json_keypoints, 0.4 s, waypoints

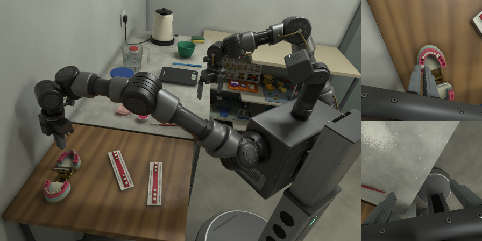R 453 60 121, 0 0 -100, 0 -100 0, 110. L 472 728 86, 0 -1 -100, -93 -37 1, 7. Base. Camera -296 838 774, 61 -51 -61, -58 -81 10
{"right": {"points": [453.1, 60.5, 240.7, 453.1, 125.5, 120.7, 453.1, -4.5, 120.8]}, "left": {"points": [472.2, 728.7, 205.6, 459.4, 722.9, 85.7, 484.2, 732.9, 85.5]}, "base": [0.0, 0.0, 0.000]}

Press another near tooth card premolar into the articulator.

{"right": {"points": [452.8, 60.3, 240.8, 452.8, 125.3, 120.8, 452.8, -4.7, 120.8]}, "left": {"points": [472.3, 728.3, 185.9, 460.6, 723.1, 65.9, 483.7, 732.5, 65.9]}}
